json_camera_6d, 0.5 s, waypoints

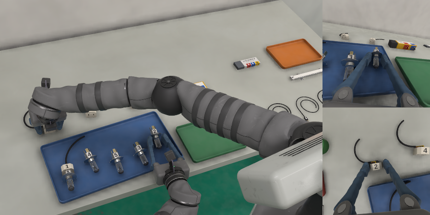R -361 61 1305, -23 29 93, 93 -22 30, 46. L -12 107 1301, -30 -61 73, 95 -16 26, 31. Camera 1056, 8 -67 -74
{"right": {"position": [-0.361, 0.061, 1.305], "rotation": [-0.291, -0.931, 0.222, 0.928, -0.218, 0.303], "gripper": 0.046}, "left": {"position": [-0.012, 0.107, 1.301], "rotation": [0.038, -0.777, -0.628, 0.953, -0.161, 0.257], "gripper": 0.031}}

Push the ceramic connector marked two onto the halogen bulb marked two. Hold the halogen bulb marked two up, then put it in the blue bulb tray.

{"right": {"position": [-0.360, 0.061, 1.306], "rotation": [-0.291, -0.931, 0.219, 0.927, -0.218, 0.304], "gripper": 0.024}, "left": {"position": [-0.012, 0.107, 1.302], "rotation": [0.039, -0.777, -0.629, 0.953, -0.161, 0.258], "gripper": 0.000}}
